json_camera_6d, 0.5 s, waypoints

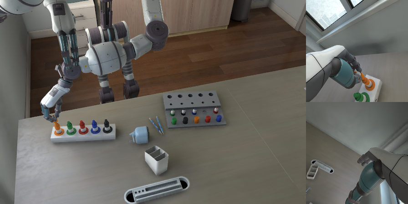R -272 -170 971, -1 71 70, 25 68 -69, 119, tips 21 -14 152, 30 130 154, 6 130 155. L -472 67 1386, -7 77 64, 60 -48 64, 5, tips 22 -45 152, 34 -73 155, 8 -68 153. Camera 1932, 1 -71 -70
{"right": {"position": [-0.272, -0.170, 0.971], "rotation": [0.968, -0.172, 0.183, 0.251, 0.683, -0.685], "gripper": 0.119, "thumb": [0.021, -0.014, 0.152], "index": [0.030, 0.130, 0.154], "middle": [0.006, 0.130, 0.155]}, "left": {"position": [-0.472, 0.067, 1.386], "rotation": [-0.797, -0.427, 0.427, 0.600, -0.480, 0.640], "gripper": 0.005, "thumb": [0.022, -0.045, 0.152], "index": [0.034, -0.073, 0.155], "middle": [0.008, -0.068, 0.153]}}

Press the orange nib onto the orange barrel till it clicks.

{"right": {"position": [-0.271, -0.171, 0.971], "rotation": [0.968, -0.172, 0.183, 0.251, 0.683, -0.686], "gripper": 0.119, "thumb": [0.021, -0.014, 0.152], "index": [0.030, 0.130, 0.154], "middle": [0.006, 0.130, 0.155]}, "left": {"position": [-0.471, 0.082, 1.404], "rotation": [-0.797, -0.412, 0.441, 0.599, -0.453, 0.660], "gripper": 0.000, "thumb": [0.022, -0.064, 0.145], "index": [0.030, -0.055, 0.148], "middle": [0.008, -0.063, 0.151]}}
